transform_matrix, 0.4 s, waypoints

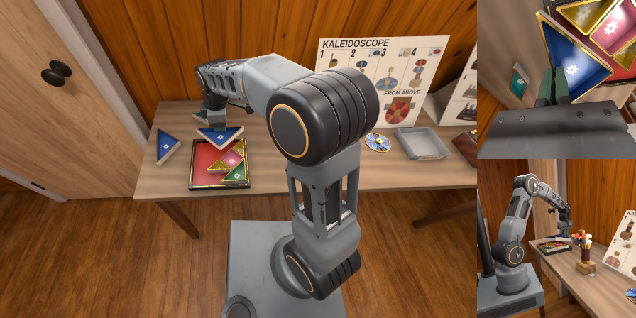R 450 240 83, 1 -1 -100, -100 -6 -1, 4. Base. Head 1 57. Camera 9 168 568, 54 1 -84, 2 -100 0
matrix: 0.063 -0.998 0.009 0.450 -0.998 -0.063 -0.009 0.240 0.010 -0.008 -1.000 0.083; gripper: 0.004
base: 0.000 0.000 0.000
head: 0.020 0.997

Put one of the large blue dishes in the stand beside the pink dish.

matrix: 0.059 -0.998 -0.002 0.440 -0.998 -0.059 -0.009 0.247 0.009 0.003 -1.000 0.073; gripper: 0.000
